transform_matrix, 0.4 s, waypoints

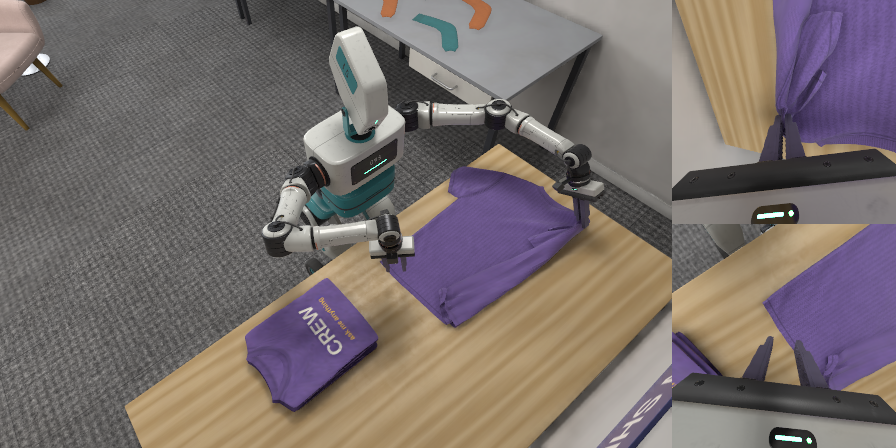R 440 -165 879, 1 14 -99, 64 76 11, 40. L 705 441 846, 46 0 -89, -89 0 -46, 6. Base. Camera 923 -647 2097, -50 29 -82, 61 79 -8
right matrix: -0.767 0.642 0.007 0.440 0.636 0.758 0.142 -0.165 0.086 0.114 -0.990 0.879; gripper: 0.040
left matrix: -0.004 -0.886 0.463 0.705 -1.000 0.003 -0.003 0.441 0.001 -0.463 -0.886 0.846; gripper: 0.006
base: 0.000 0.000 0.000

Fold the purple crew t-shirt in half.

right matrix: -0.767 0.642 0.007 0.440 0.636 0.758 0.143 -0.165 0.086 0.113 -0.990 0.879
left matrix: -0.004 -0.868 0.497 0.716 -1.000 0.003 -0.003 0.442 0.001 -0.497 -0.868 0.838; gripper: 0.003
base: 0.000 0.000 -0.001
